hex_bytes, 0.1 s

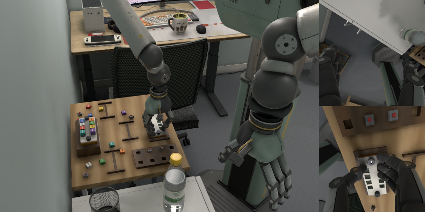R 1 773 892, 0 100 1, -99 0 -15, 21, tips 0 -20 145, 23 19 147, 0 18 147, -23 19 147. L 200 535 458, 0 100 0, -65 0 76, 126, tips 0 76 145, 23 -74 147, 0 -74 147, -23 -74 147. Camera 1629, 0 60 80, 100 -1 0

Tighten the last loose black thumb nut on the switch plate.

800800800800800800E038008258008007DA8008007DB7FF8007D9800800800800800800800000800800800800800800800800800800800800
